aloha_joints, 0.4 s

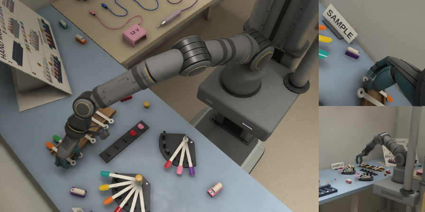R joints 17 60 -21 61 61 34 -62, 642 -242 838, 5 0 -100, 100 -6 5, 18, tips 13 24 104, 18 55 105, 3 55 105. Torso joints 514. Base. Camera 742 186 1717, -42 -34 -84, -64 77 1
[0.294, 1.050, -0.362, 1.065, 1.058, 0.590, -1.084, 0.23, 0.013, 0.024, 0.104, 0.018, 0.055, 0.105, 0.003, 0.055, 0.105, 0.514, 0.000, 0.000, 0.000]

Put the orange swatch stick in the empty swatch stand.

[0.306, 1.066, -0.338, 1.077, 1.073, 0.565, -1.117, 0.23, 0.013, 0.024, 0.104, 0.018, 0.056, 0.105, 0.004, 0.055, 0.105, 0.514, 0.000, 0.000, 0.000]
